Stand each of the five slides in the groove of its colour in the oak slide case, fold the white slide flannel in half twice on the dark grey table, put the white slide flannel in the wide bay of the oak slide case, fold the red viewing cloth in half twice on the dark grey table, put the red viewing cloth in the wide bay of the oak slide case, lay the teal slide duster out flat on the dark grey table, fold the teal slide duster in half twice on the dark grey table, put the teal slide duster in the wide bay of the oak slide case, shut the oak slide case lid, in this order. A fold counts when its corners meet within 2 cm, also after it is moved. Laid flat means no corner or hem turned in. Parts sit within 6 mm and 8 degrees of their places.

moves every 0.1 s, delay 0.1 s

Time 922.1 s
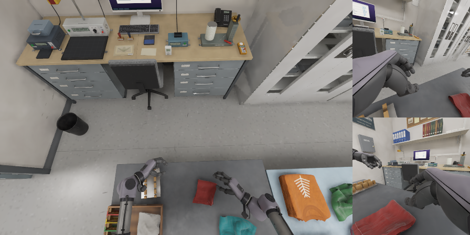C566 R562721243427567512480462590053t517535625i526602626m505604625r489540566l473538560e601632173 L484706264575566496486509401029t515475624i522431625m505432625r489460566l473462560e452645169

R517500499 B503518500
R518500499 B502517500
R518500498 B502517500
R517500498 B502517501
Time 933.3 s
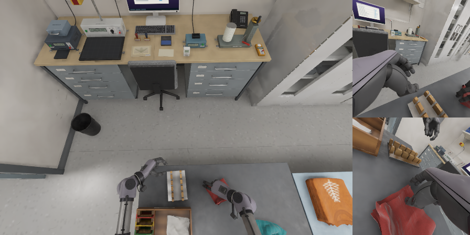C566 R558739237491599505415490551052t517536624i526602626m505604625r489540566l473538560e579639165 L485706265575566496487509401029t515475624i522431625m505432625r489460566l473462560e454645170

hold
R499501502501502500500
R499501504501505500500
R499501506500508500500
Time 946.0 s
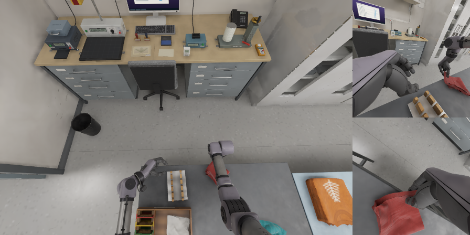C566 R566740276499572431501569572002t514535625i521552626m505552625r489541562l473538556e558652221 L485706266575566496487509401029t515475624i522431625m505432625r489460566l473462560e454646170

R501482497505502499500t501511497l500501499
R501483496505501499500t502512496i499494498m500496498r500500499
R500483493505501500500t502513496i499493498m500495498
R501483491505502500500t502514496r500500498l500500499
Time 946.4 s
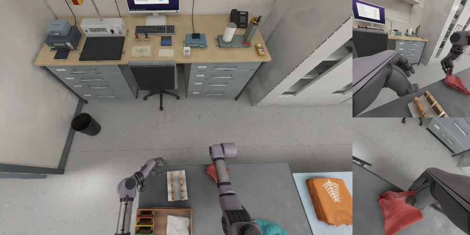C566 R567733275498577437503563577001t514536625i521552626m505552625r489541561l473539555e558653213 L485706265575566496487509401029t515475624i522431625m505432625r489460566l473462560e454646170

R501484490504502499500t502515495i499492496m500494497
R501485491504502499500t502517494i499491496m500493497r500501498l500500498
R501484491505502500500t502518494i499490496
R501484491505502500500t502519493m500492496l500501499
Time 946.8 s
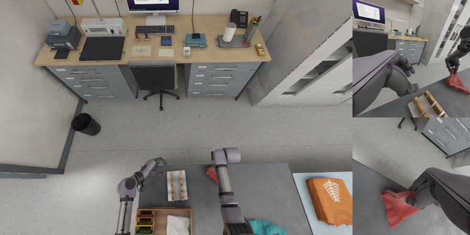C566 R567726271497582443506557582001t514536625i521552626m505552625r488542559l473539554e558653203 L485706265575566496487509401029t515475624i522431625m505432625r489460566l473462560e454646170

R501484491505502500500t503520493i499489496r500500499l500501499
R501484491504501500500t503521492i499488495m500491495l500501499
R501484490504501499500t503522492r500501498
R502485489505502499500t503523491i499487495m500490495l500500499
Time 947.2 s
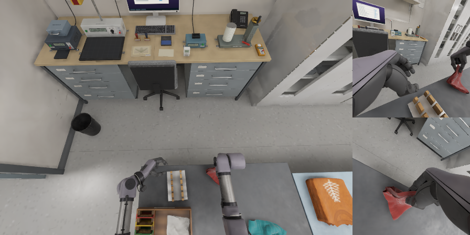C566 R567719267497586449508551586001t514536625i521552626m505552625r488542558l472540552e558652194 L485706265575566496487509401029t515475624i522431625m505432625r489460566l473462560e454646170

R501486489505502500500
R501486489504502500500l500501499
R501486489505502500500r500500499
R501487488505502500500
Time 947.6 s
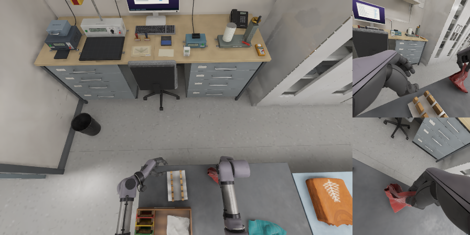C566 R568713263496589455511545588001t514536625i521552626m505551625r488543556l472540551e557649184 L485706265575566496487509401029t515475624i522431625m505432625r489460566l473462560e454646170

R502488487504501500500
R502489487505501499500
R503490486505502499500
R503491484505502500500
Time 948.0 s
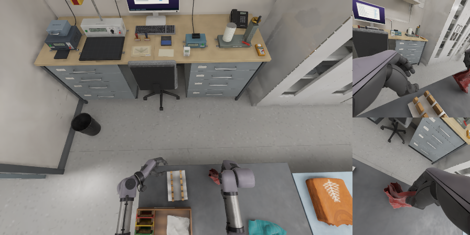C566 R569707258496593463513537592001t514536625i521552626m505551625r488543556l472541551e557646175 L485706266575566496487509401029t515475624i522431625m505432625r489460566l473462560e454646170

R504491485505502500500
R504491484504502499500
R503492483504502499500
R503493484505501500500
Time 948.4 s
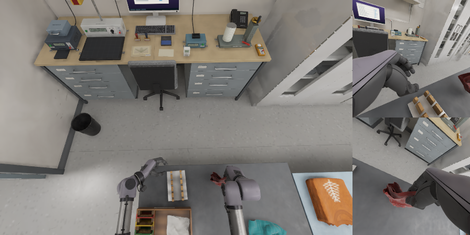C566 R570704251495595469516531594001t514536625i521552626m505552625r488543556l472541551e558641165 L485706265575566496487509401029t515475624i522431625m505432625r489460566l473462560e454646170

R502496490
hold
R500500501
hold
